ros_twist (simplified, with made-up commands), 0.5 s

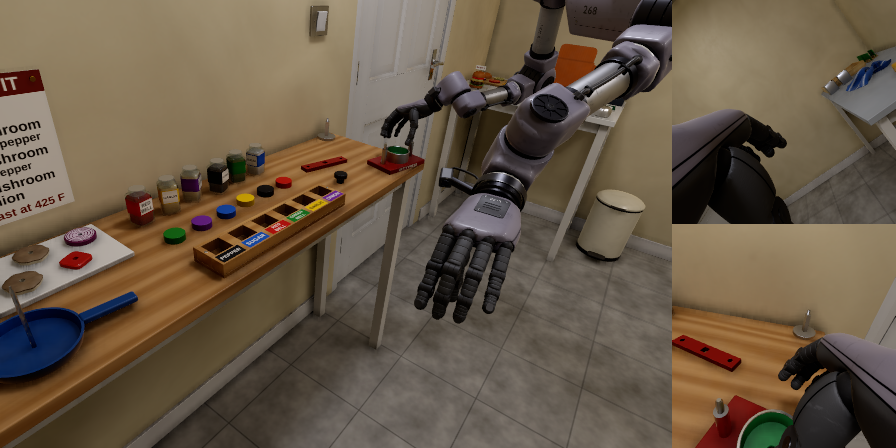R 338 -394 949, 44 14 -88, 32 -95 1, 75, tips 15 2 124, 25 92 126, 5 93 125, -15 92 122, -35 82 109. L 807 375 1060, 40 28 -88, -76 -44 -48, 96, tips 15 12 123, 26 -105 124, 5 -106 125, -16 -106 122, -40 -102 103. Base. Camera 1117 652 1383, -42 -75 -51, -89 45 8

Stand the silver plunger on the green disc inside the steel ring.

right_twist: {linear: {x: 0.042, y: -0.144, z: 0.003}, angular: {x: -0.03, y: -0.24, z: -0.58}}
right_gripper: {position: 0.053}
right_thumb: {thumb_x: 0.000, thumb_y: 0.020, thumb_z: -0.001}
right_index: {index_x: -0.001, index_y: -0.017, index_z: 0.000}
right_middle: {middle_x: 0.000, middle_y: -0.018, middle_z: 0.000}
right_ring: {ring_x: 0.001, ring_y: -0.022, ring_z: 0.000}
right_little: {little_x: 0.002, little_y: -0.004, little_z: 0.000}
left_twist: {linear: {x: 0.000, y: 0.000, z: 0.000}, angular: {x: 0.00, y: 0.00, z: 0.00}}
left_gripper: {position: 0.096}
left_thumb: {thumb_x: 0.000, thumb_y: 0.000, thumb_z: 0.000}
left_index: {index_x: 0.000, index_y: 0.000, index_z: 0.000}
left_middle: {middle_x: 0.000, middle_y: 0.000, middle_z: 0.000}
left_ring: {ring_x: 0.000, ring_y: 0.000, ring_z: 0.000}
left_little: {little_x: 0.000, little_y: 0.000, little_z: 0.000}
cmd_vel: {linear: {x: 0.000, y: 0.000}, angular: {z: 0.000}}
